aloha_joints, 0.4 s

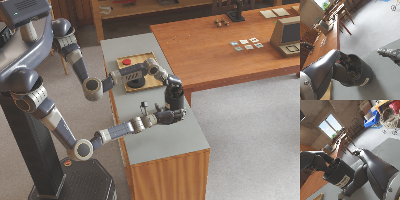R joints 12 39 -71 59 75 4 46, 613 129 95, 18 96 -21, 98 -18 0, 96, tips 15 -28 114, 21 121 114, 4 122 116, -13 122 112, -29 118 92. L joints -44 67 80 76 -65 -56 2, 628 209 109, 2 1 -100, -87 -50 -2, 16, tips 14 -30 124, 24 -61 126, 6 -61 125, -10 -43 56, -22 -42 51. Torso joints 540. Base. Camera 726 -1185 1251, -13 76 -64, 99 13 -4
[-0.775, 1.162, 1.388, 1.329, -1.143, -0.973, 0.028, 0.17, 0.014, -0.030, 0.124, 0.024, -0.061, 0.126, 0.006, -0.061, 0.125, -0.010, -0.043, 0.056, -0.022, -0.042, 0.051, 0.212, 0.687, -1.234, 1.036, 1.308, 0.063, 0.800, 1.00, 0.015, -0.028, 0.114, 0.021, 0.121, 0.114, 0.004, 0.122, 0.116, -0.013, 0.122, 0.112, -0.029, 0.118, 0.092, 0.540, 0.000, 0.000, 0.000]

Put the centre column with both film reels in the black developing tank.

[-0.774, 1.162, 1.387, 1.328, -1.144, -0.973, 0.028, 0.26, 0.014, -0.025, 0.124, 0.023, -0.067, 0.126, 0.006, -0.066, 0.125, -0.011, -0.043, 0.056, -0.021, -0.041, 0.052, 0.212, 0.688, -1.235, 1.035, 1.309, 0.064, 0.801, 1.00, 0.015, -0.028, 0.114, 0.021, 0.122, 0.115, 0.004, 0.122, 0.116, -0.013, 0.122, 0.112, -0.029, 0.119, 0.091, 0.540, 0.000, 0.000, 0.000]
